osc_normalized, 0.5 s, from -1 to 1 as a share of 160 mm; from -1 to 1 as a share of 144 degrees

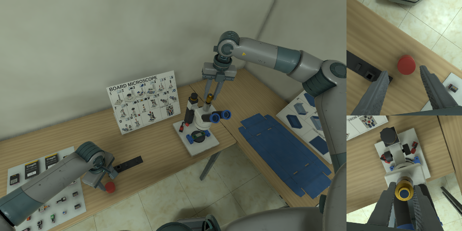R 638 11 363, 1 1 -100, -14 -99 -1, 32. L 357 489 114, 0 0 -100, -90 43 0, 60. Base. Camera 80 277 909, 63 -11 -77, -9 -99 8

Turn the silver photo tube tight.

[0.002, -0.002, -0.001, 0.000, 0.000, 0.000, 1.00, -0.010, 0.018, -0.150, -0.001, 0.000, 0.001, 0.06, 0.000, 0.000, 0.000]
